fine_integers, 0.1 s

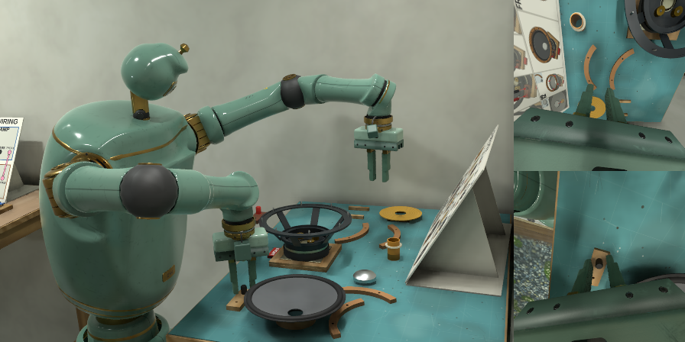R 414 -111 26, 0 0 -100, 86 51 0, 26. L 622 284 165, 0 0 -100, -98 18 0, 22. Base. Camera 939 -1210 616, -38 88 -27, 92 38 -7
41436,-11052,2609,-15550,-27274,-68,2555,62179,28350,16482,20046,-24151,5,2243,0,0,0

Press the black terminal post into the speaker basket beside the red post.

41374,-11028,2588,-15551,-27274,-68,0,62171,28350,16478,20044,-24151,8,2243,-1,-3,-2
